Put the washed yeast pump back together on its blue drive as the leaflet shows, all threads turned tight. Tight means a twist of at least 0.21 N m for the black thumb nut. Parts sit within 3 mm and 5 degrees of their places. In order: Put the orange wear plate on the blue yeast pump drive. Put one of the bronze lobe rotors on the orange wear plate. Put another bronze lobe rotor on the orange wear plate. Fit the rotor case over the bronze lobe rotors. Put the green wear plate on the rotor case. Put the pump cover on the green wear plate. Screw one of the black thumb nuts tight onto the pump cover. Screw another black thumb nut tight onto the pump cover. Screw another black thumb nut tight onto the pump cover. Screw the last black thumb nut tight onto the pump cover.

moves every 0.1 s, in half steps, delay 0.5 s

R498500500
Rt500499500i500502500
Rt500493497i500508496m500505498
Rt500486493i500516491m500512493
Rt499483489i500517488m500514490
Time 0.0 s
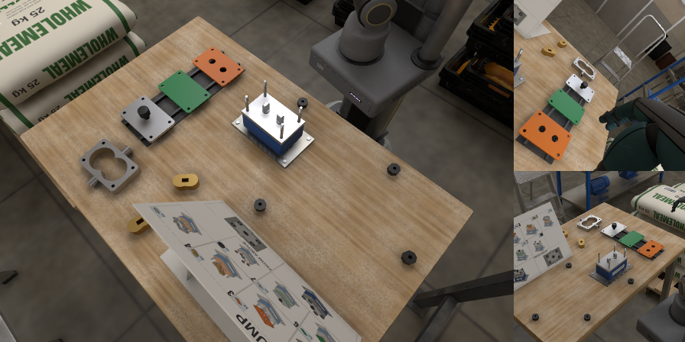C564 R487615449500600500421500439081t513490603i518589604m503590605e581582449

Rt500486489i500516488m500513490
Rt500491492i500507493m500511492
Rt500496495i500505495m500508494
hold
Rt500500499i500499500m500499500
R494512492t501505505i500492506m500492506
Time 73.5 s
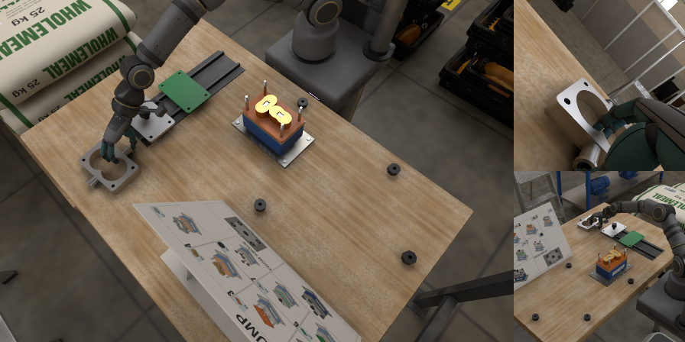C564 R408683353490599487437483424044t513513604i520568605m505570605e484616429

hold
Rt500505500i500495500m500495500
R498500500500500502500t500504500i500495500m500495500
Rt500504500i500495500m500495500
Rt500499500i501500500m501500500
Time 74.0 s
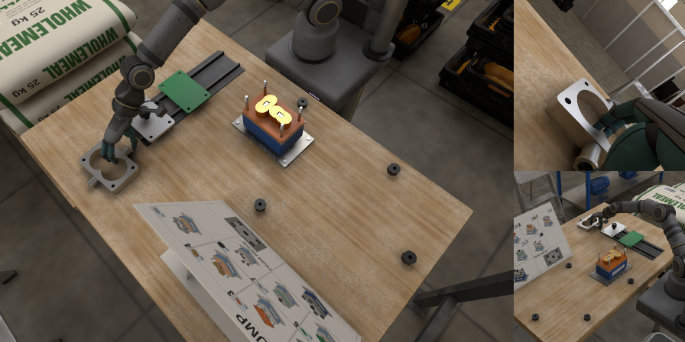C564 R409683353490599487437483424048t513509604i520569605m505570605e484616429

Rt500512498i500495499m500496499
Rt502525494i499489498m500490497
Rt503533489i498484496m499484495
hold
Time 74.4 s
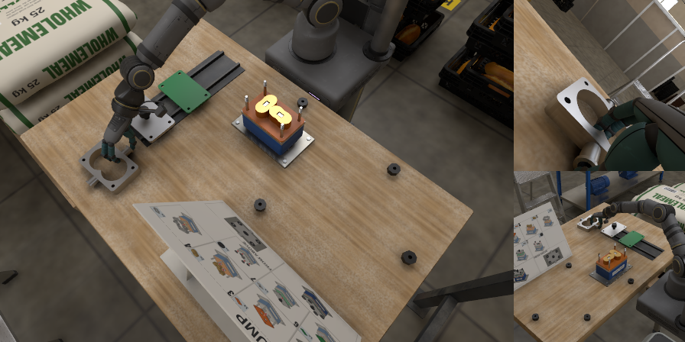C564 R408683353489599487438483424038t513514605i520564605m505564605e484616429

Rt503533488i498482495m499483494
R498500500500500500500
hold
Rt504532488
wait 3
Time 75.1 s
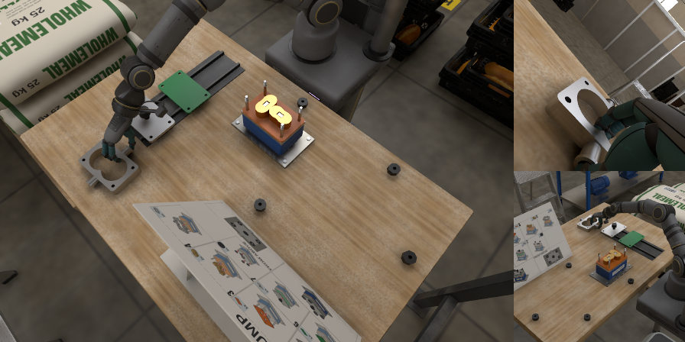C564 R408683353489599487438483424033t513517604i521562605m505562605e484616429

hold
Rt503533488
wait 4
R500496500
R500490500
R500480500
R500470500
R500456500
R500446500
R500434500
R500420502
R500410502
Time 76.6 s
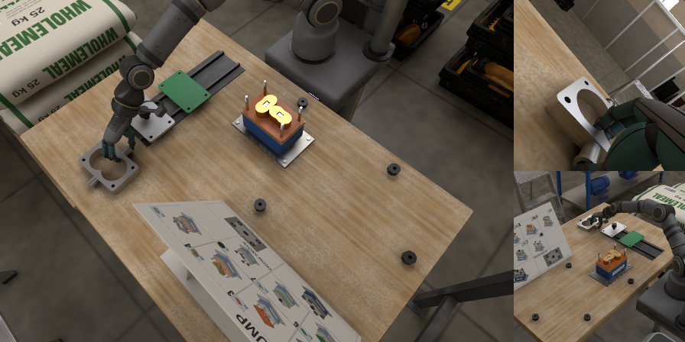C564 R408683353490599488438484423033t513517604i521562605m505562605e484616429

R500404502
R502406502
R502408502
R500414502
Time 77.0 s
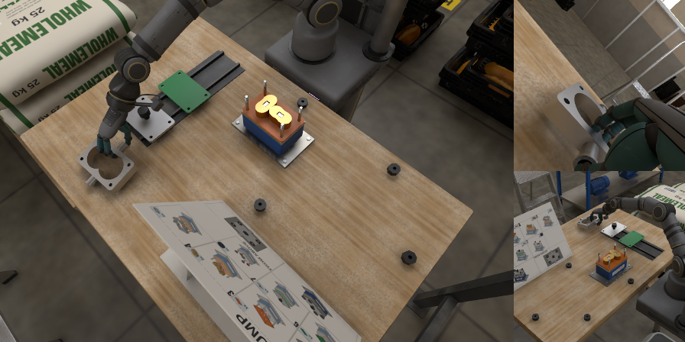C564 R408676353490599489437485423033t513517604i522563605m504563606e486613429

R500422502
R500432502
R502442500
R500460500
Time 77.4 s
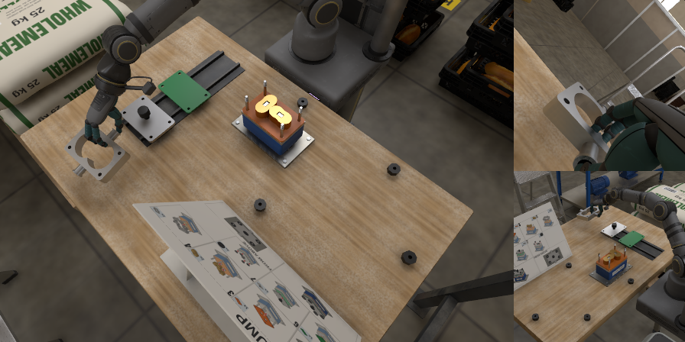C564 R408661353490599489437485423033t513517604i522563605m504563606e488610429

hold
R500488502
hold
hold
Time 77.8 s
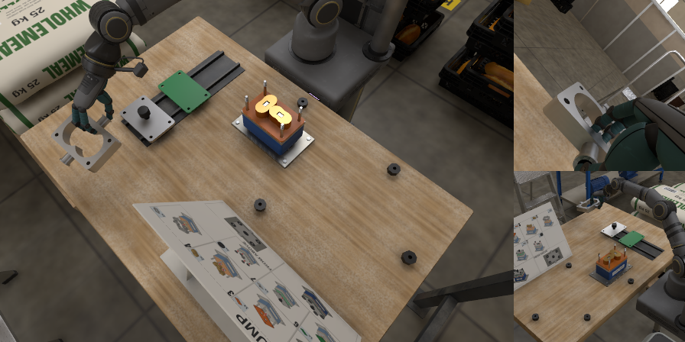C564 R408648353490599489437485423033t513517604i522563605m504563606e490608428

hold
hold
B498497500
B491487500
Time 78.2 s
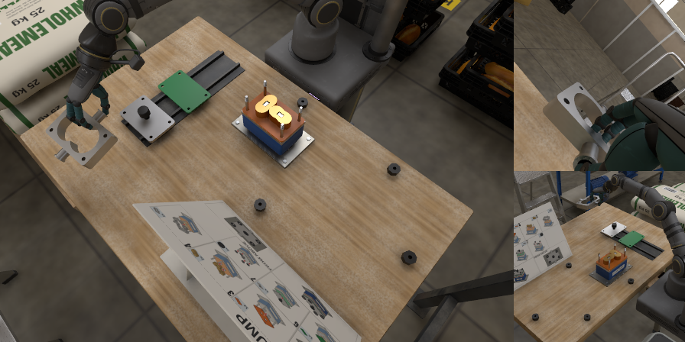C564 R408644353490599489437485423033t513517604i522563605m504563606e490609427

B482474500
B475463501
B470456501
B469454501
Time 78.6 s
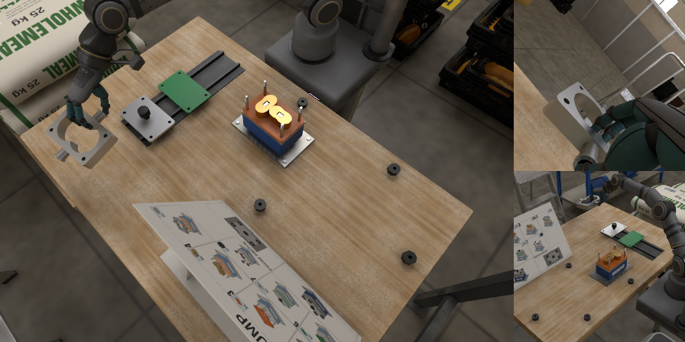C564 R408644353490599489437485423033t513517604i522563605m504563606e490608427

R500492502494500504500 B471457500
B476465500
B484477501
hold
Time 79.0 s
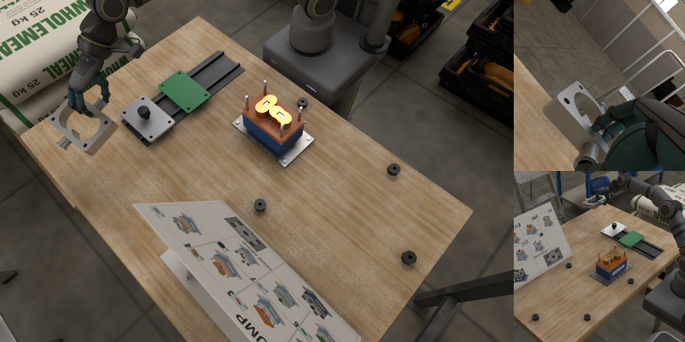C564 R406644364490599489438485423033t513517604i522563605m504563606e488608438

hold
hold
hold
hold
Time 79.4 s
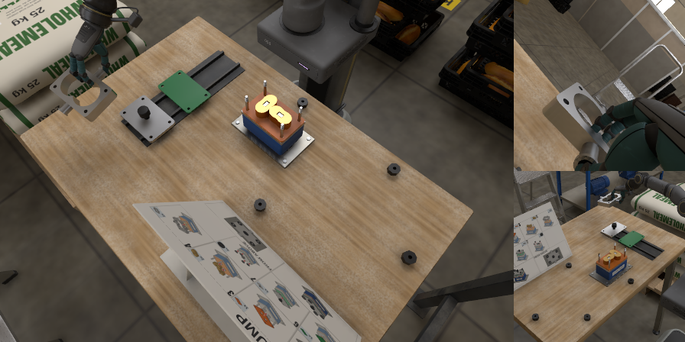C564 R402644385490599487438484424033t513517604i522563605m504563606e484608459

hold
hold
R506490502
R512490502
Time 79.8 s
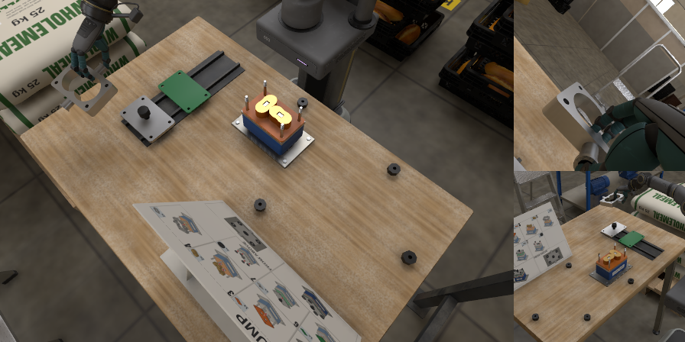C564 R402644387490599487438484423033t513517604i522563605m504563606e483608462

R524490501
R532490499
R542490498496502504500
R552490498
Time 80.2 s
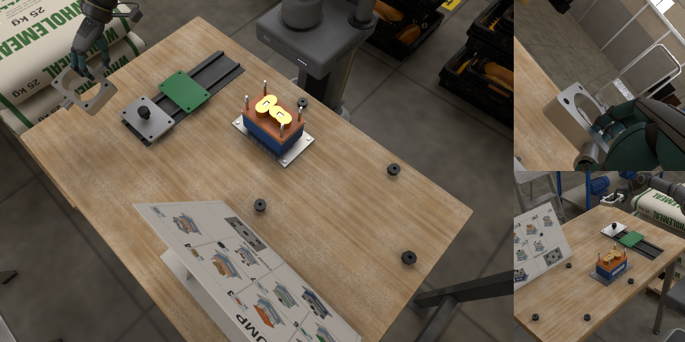C564 R402644387490599487438484423033t513517604i522563605m504563606e483608462

R564490498494502504500
R576490497
R586492495494502504500
R596492494
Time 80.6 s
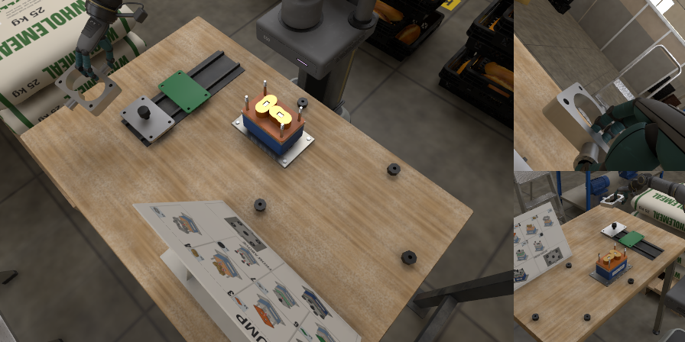C564 R405644387489599487438484423033t513517604i522563605m504563606e486604464

R602492494494502504500
R608490494494502504500
R608490494494502504500
R610492494494502504500
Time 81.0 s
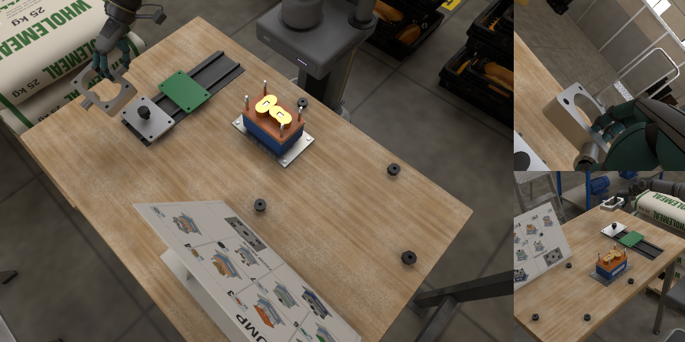C564 R416644386488598486437482424033t513517604i522563605m504563606e494596467

R608492494
R610492492494502504500
R608490492
R608492492494502504500
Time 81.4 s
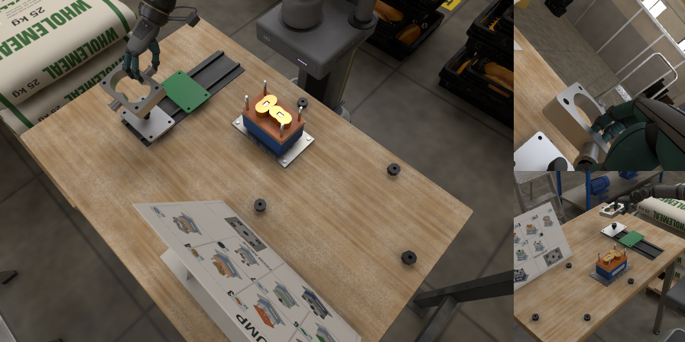C564 R433644385486598485436479426033t513517604i522563605m504563606e507588470

R608492494
R608492494494504504500
R608492494
R608492494494504504500
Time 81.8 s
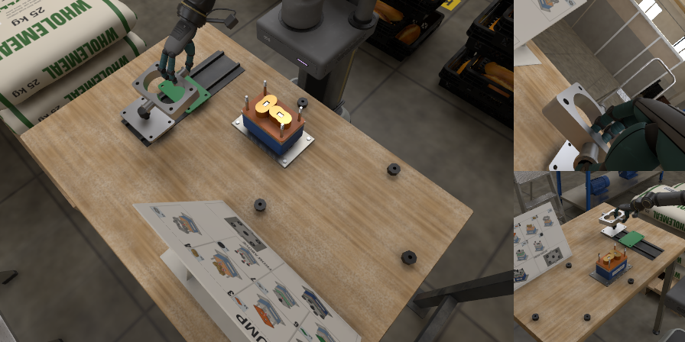C564 R453645383484597483436477427033t513517604i522563605m504563606e521583473

R606492494
R606492494494502504500
R600492494494502504500
R590492495494502504500
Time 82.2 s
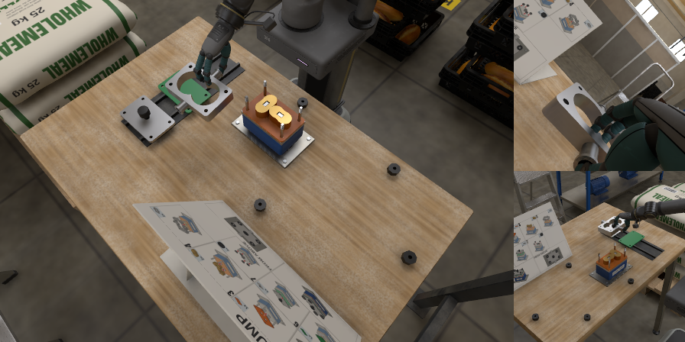C564 R473645381483597482435475428033t513517604i522563605m504563606e530582477

R578492497
R568494497496502502500
R556498498
R544502498496502504500
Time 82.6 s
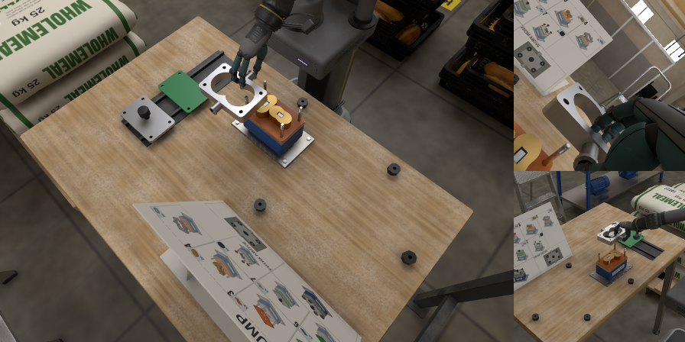C564 R493645380481596481434473430033t513517604i522563605m504563606e537582481

R528506501
R514508501
R502504502
R500498502
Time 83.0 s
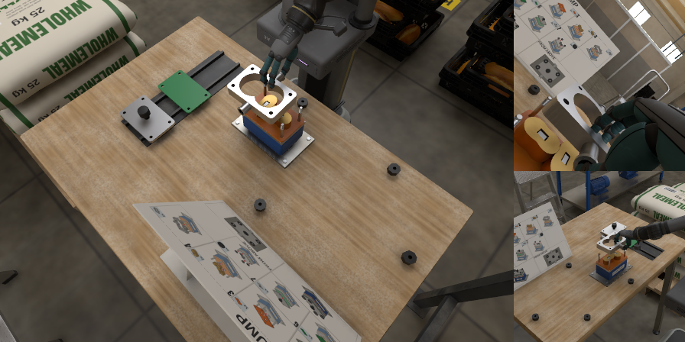C564 R508645379480596479434471431033t513517604i522563605m504563606e540582483

hold
hold
hold
hold
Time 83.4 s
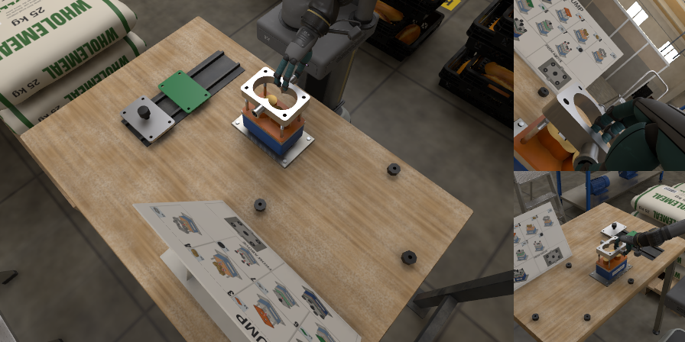C564 R515647378479596479433470432033t513517604i522563605m504563606e540582481

hold
R496490504
hold
hold
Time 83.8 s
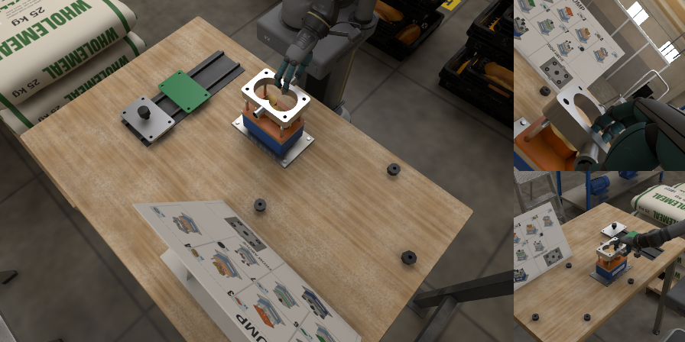C564 R515648378479596479433471432033t513517604i522563605m504563606e539582481

hold
R498492502
R496494502494500506500
R494498502492502510500
R494502502
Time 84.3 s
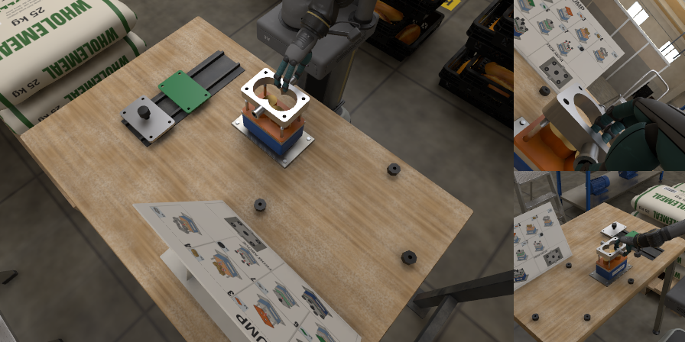C564 R514648378479596479433471432033t513517604i522563605m504563606e539582481

R498504504
R500504502
R500504502
R498506502
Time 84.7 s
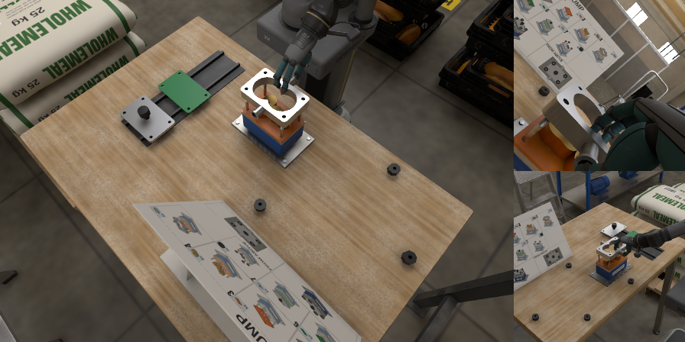C564 R514648378478595478434469432033t513517604i522563605m504563606e539582481

R498506502
R498506504
R498504504
R498504502
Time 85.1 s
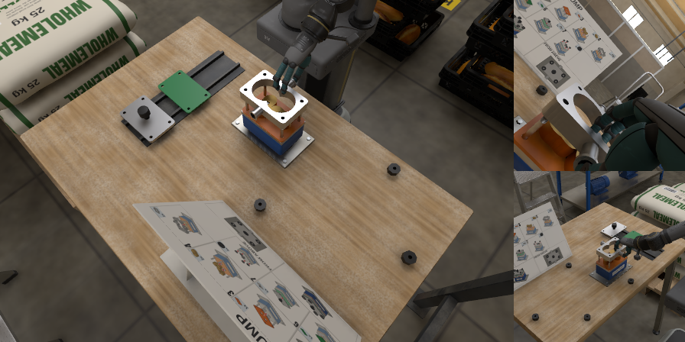C564 R514650378476594478434467433033t513517604i522563605m504563606e539582480

R498504502
R498506502
R498492502
hold
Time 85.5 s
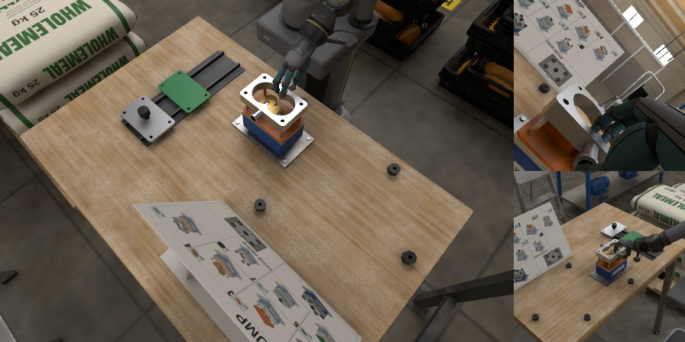C564 R514653378476594477434467433033t513517604i522563605m504563606e537582479

hold
hold
hold
hold
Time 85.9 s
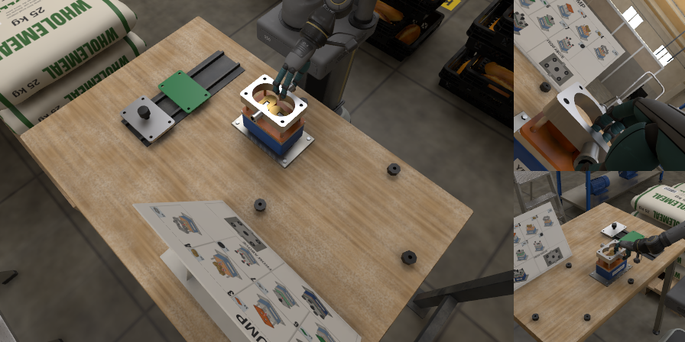C564 R514654378475594477434466433033t513517604i522563605m504563606e536582478

hold
R498496502498500504500
R498500502
R498504502
R498508500
R498494502
R498492500
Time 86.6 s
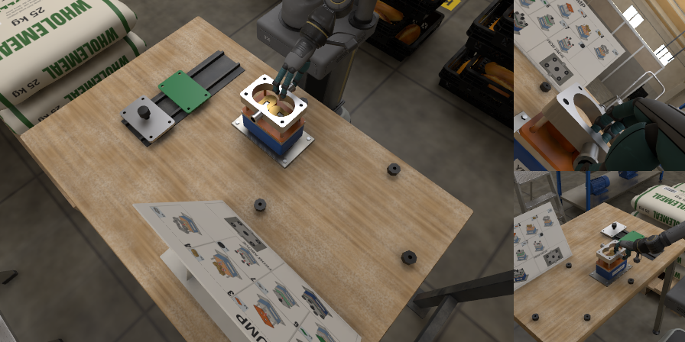C564 R514654378476594478434467433033t513517604i522563605m504563606e537582478

hold
hold
hold
hold
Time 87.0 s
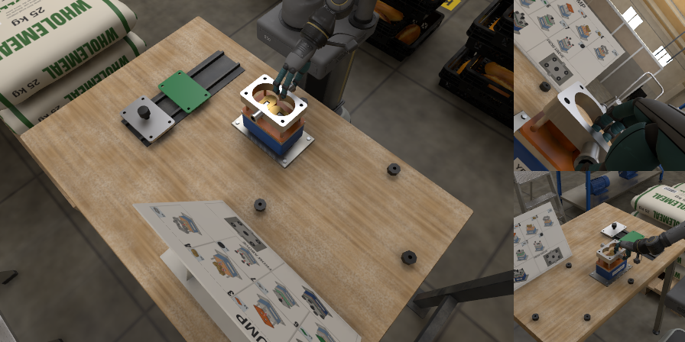C564 R514654378474594477434466433033t513517604i522563605m504563606e536582478

hold
R498492506
R496492508
hold
R496492506
hold
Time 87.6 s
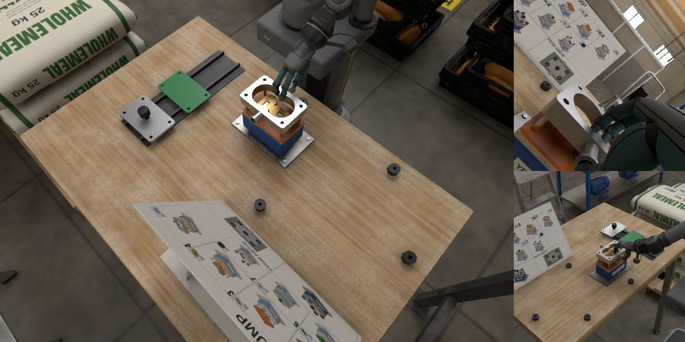C564 R514654378475594478434467433033t513517604i522563605m504563606e536582478

hold
R498492500
R500492494
hold
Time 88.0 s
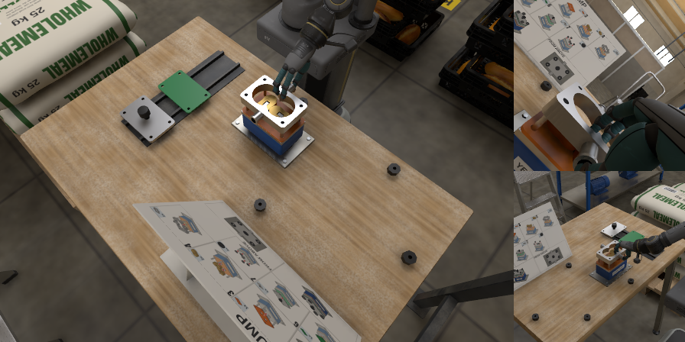C564 R514654378475594478434467433033t513517604i522563605m504563606e537582478

hold
hold
R496492500
R492492502
hold
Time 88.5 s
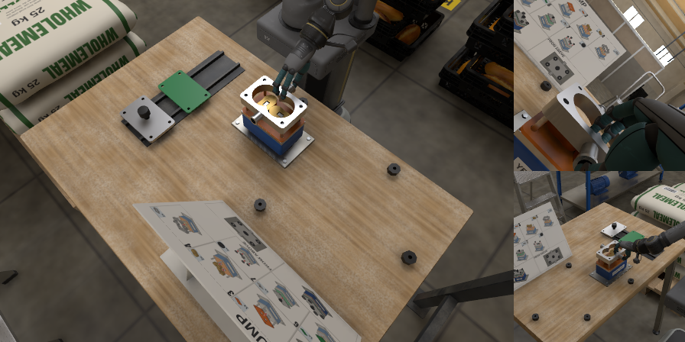C564 R514654378475594478434467433034t513516604i522562605m504563606e536582478

hold
hold
R500492504
R504492504
R506492504
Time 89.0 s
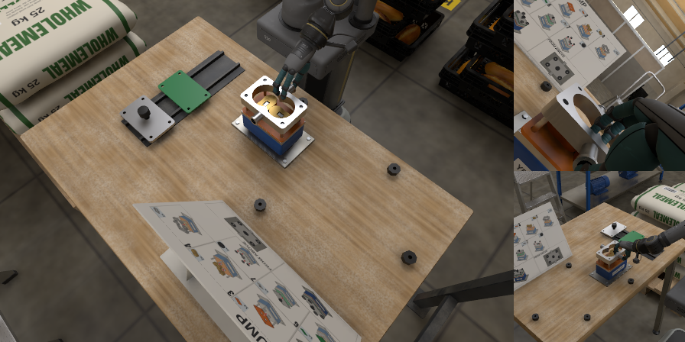C564 R514654378475594478434467433034t513516604i522562605m504562606e536582477

hold
R502490504
hold
hold
hold
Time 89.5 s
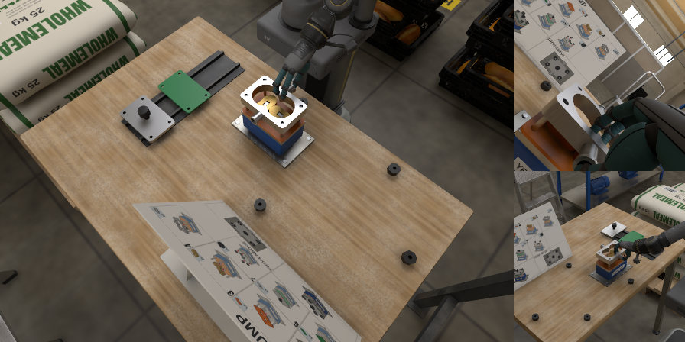C564 R514654378475594478434467433034t513516604i522562605m504562606e536582478

R500494502
R500498502496502504500
R498502502
R498504502
R498504502
R500504502
R500506502
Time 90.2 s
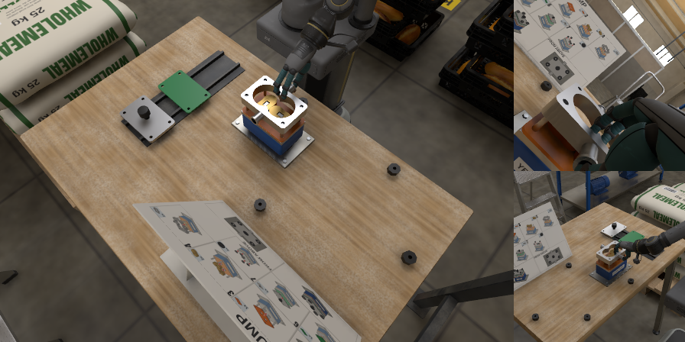C564 R514654378475594478434467433034t513516604i522562605m504562606e536582478

R500506504
R498506504
R500504502
R500504502
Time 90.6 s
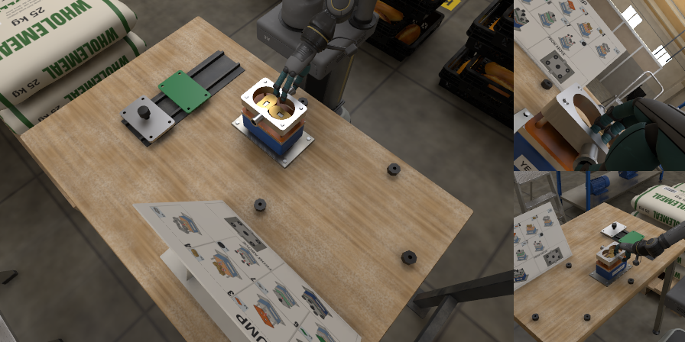C564 R514657378474594478433466433034t513516604i522562605m504562606e534582476

R500502502
hold
Rt505533488
hold
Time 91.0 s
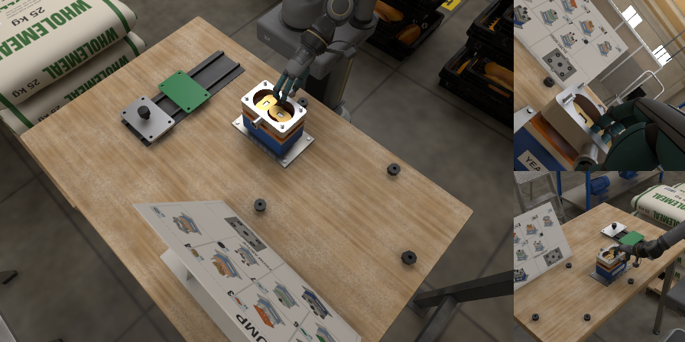C564 R514659378474594478434466433034t513516604i522562605m504562606e532582474

hold
R498504502502500498500t504528491i497487497m501486495
Rt504522495i498496498m501491497
Rt500497502i499517498m500508498
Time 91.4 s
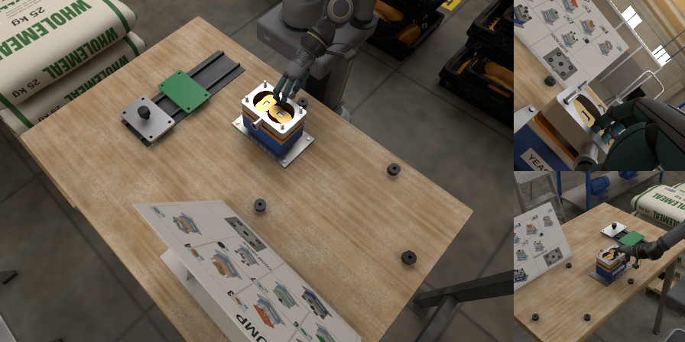C564 R514660378474594478434465434034t513516604i522562605m504563606e531582473

R498502500498500500500t500470497i498537491m500526496
Rt500455488i499541487m499541489
Rt499460486i497529488m499540486
Rt498477487i497513492m499524489
Rt500491492i498507495
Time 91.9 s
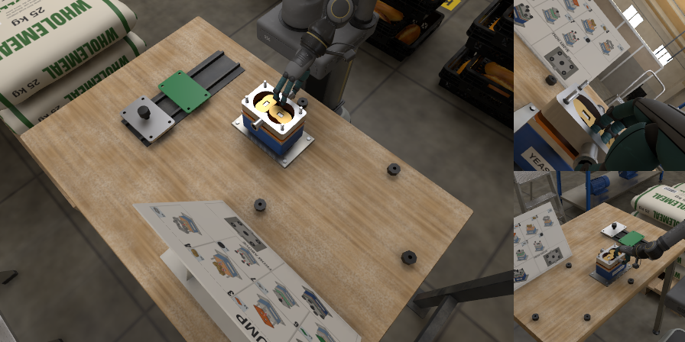C564 R514660378474594479434467433035t513516604i522564606m504564605e531582473

Rm500503498
R498492500t501498497
R498472502
R488448504
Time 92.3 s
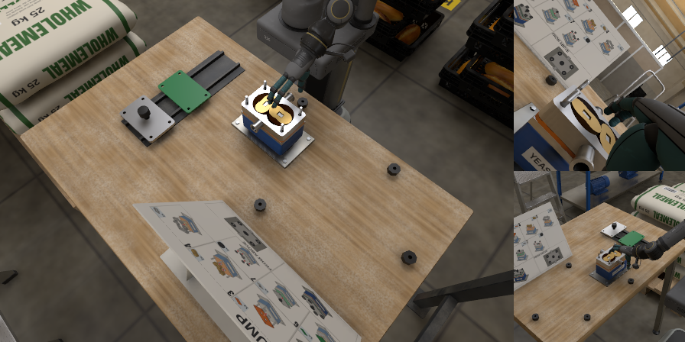C564 R514661378474594478434466433081t513479598i520603595m504600597e531582473

R466434511504500496500
R437432518506500494500
R407452528508500490500
R385474534508500490500
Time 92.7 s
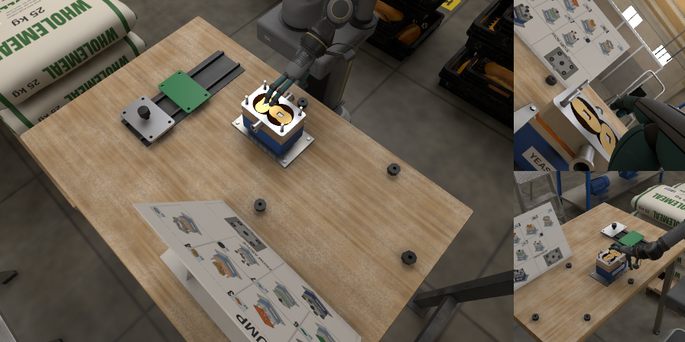C564 R514661378474594478434466433081t513470590i518610590m503610591e531582473

R373492539510500488500
R371500539510500488500
R371508541512498488500
R371518541512498490500
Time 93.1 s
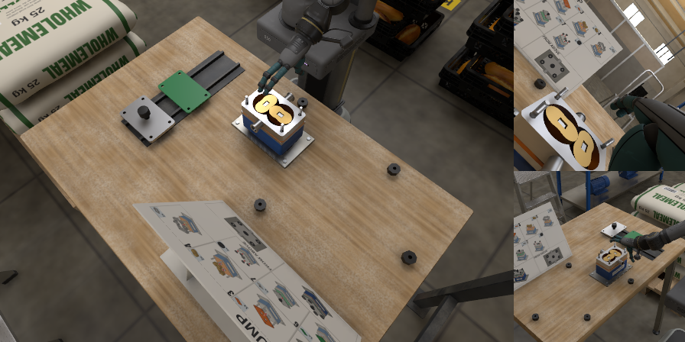C564 R509650380476595480433469433081t513469589i518610590m503611591e539582481

R375530539512500490500
R377540537510500490500
R381548537510500490500
R385552536510500490500
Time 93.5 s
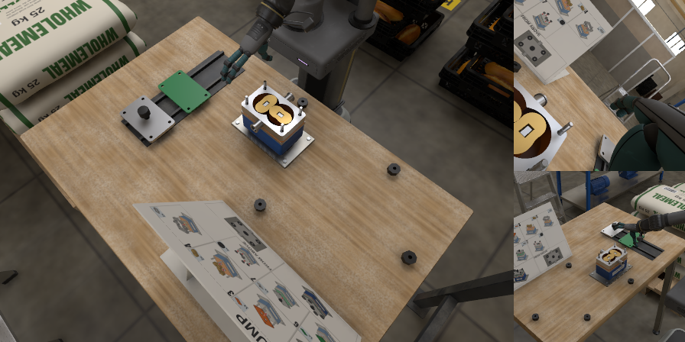C564 R488647387483597485431478431081t513469589i518610590m503611591e538582483

R395556534510500490500
R413558527508498492500
R445556518506498496500
R472546509
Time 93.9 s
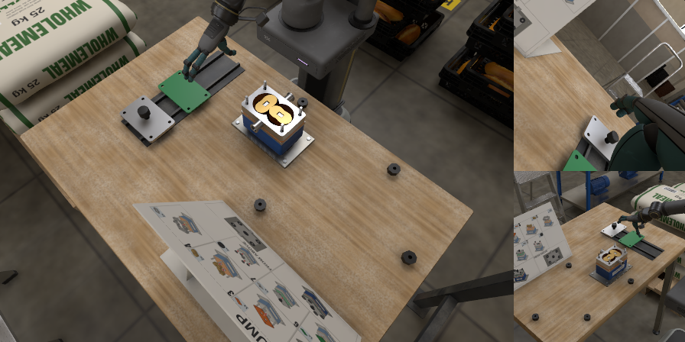C564 R466652394491599492430488430081t513469589i518610590m503611591e529582478

R490528504
hold
hold
hold
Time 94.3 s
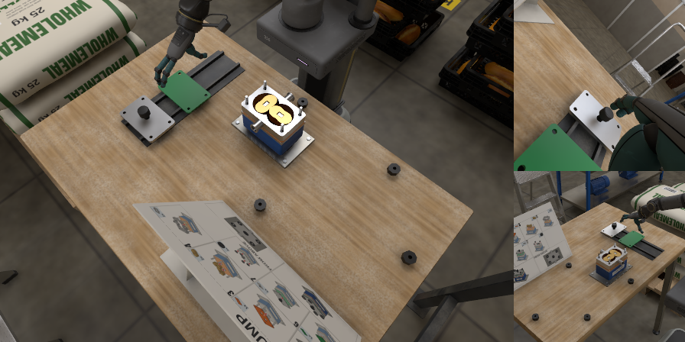C564 R447662400498600498429497429081t513469589i518610590m503611591e516585471

hold
R500500500
R502502498
hold
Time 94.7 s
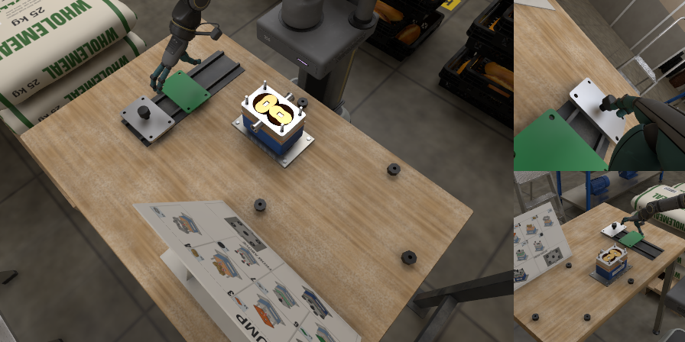C564 R443669401498600499430498429081t513469589i518610590m503611591e512586469

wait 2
R498516500t499503504i500496503m500496503
R498532502500500498500t499509508i500490508m500490508
R498546502t500511509i500488509m500488509
R498548502t500506506i500499501m500500499
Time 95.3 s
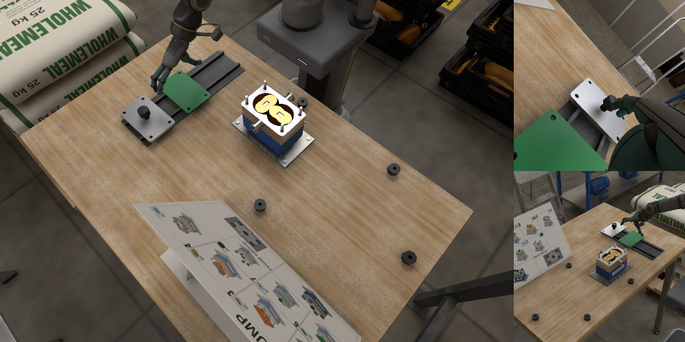C564 R444669401498600499430498429081t513469589i518610590m503611591e512586469

R500546500t500502501i500499500m500501499
R500540500t500496497i500497502m500497502
R500528500t500501500m500496504
R498518500i500496503m500495503
Rm500497502
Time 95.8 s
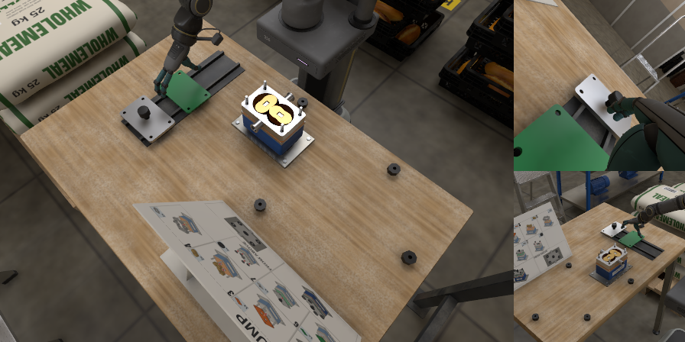C564 R443674401499600499430499429081t512476595i518602596m503603597e510587468

Rt500503501
R500500500i500497501
Rt500499499i500499500
Rt500500501i500499500
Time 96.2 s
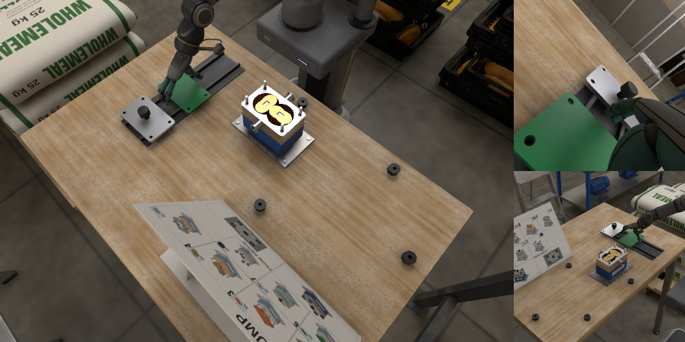C564 R443681401499600499430499429081t513477596i518599598m503601599e507589466

Rt495500500i500497501m500498502
Rt495505503i501493503m500493502
Rt492510504m499493502
Rt494507502i502493502m499493501
Rt497514504i501493502m499493501
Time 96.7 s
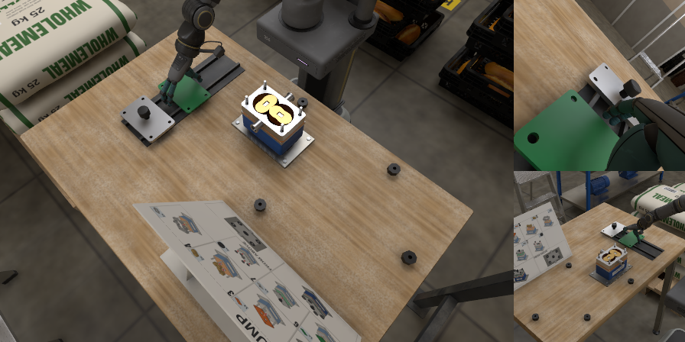C564 R443682401499600499430499429081t513481598i518596600m503598601e506589465

Rt499514503i500493502m500493501
Rt501514503i500493501m500494501
R498500500t502513503i500493501m500493500
Rm500493501
